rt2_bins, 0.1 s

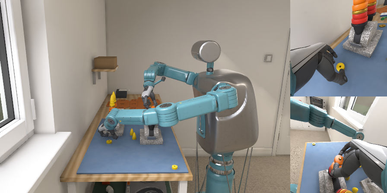R 439 53 208, -33 27 -90, 63 78 0, 18, tips 17 23 106, 18 67 107, 6 45 66. L 682 63 38, -21 -37 -91, -88 48 0, 31, tips 16 -15 107, 16 -79 109, 6 -43 74. Base. Camera 514 1286 573, -3 -97 -23, -100 2 1

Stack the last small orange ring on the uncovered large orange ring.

0 128 128 121 128 128 128 214 128 128 128 128 128 128 128 128 128 128 128 128 128 128 128 172 128 128 128 128 128 128 128 128 128 128 128 128
